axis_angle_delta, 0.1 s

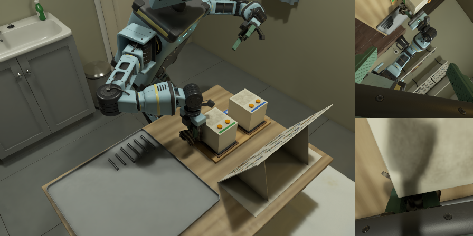R 414 -399 70, 0 0 -100, 93 -36 0, 20. L 417 90 255, -4 -98 -20, 55 -19 81, 110. Base. Camera 840 -1192 1029, -38 61 -69, 86 50 -4

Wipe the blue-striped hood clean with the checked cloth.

right position: 0.0 -0.1 0.0; rotation: 0.00 0.00 1.00 0.5; gripper: 1.1
left position: 0.0 0.0 0.0
base: 0.0 0.0 0.0
